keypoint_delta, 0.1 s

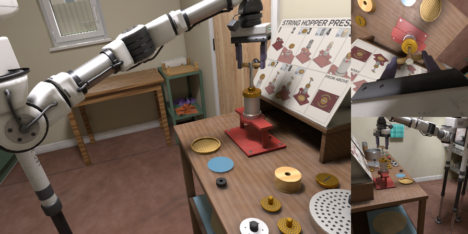R 221 185 763, 0 100 0, -81 0 59, 63. Base. Camera 467, -6 40 92, 99 15 0

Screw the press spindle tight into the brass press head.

R501500501513500491487500507 B500500500
